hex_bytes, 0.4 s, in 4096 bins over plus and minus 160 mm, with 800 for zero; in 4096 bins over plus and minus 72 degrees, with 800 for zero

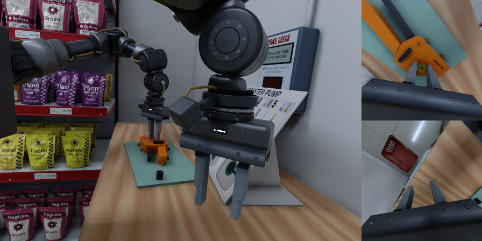R 63 165 272, 0 100 0, -86 0 50, 42. L -89 226 801, 0 100 0, -78 0 62, 24. Base. Camera 281, 1 19 98, 100 -7 0

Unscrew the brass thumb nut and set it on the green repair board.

8008008008008008009E67FC7FE8267FC8025A3D71800800800
